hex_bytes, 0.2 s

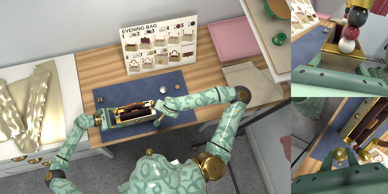R 90 1210 328, -10 98 18, -90 -17 40, 40. L -122 1312 323, 92 33 22, 23 0 -97, 80. Base. Camera 1386, 0 95 31, 100 0 0

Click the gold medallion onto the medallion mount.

91285E7F984E6FC693FCF8008008008008008005B0800800800
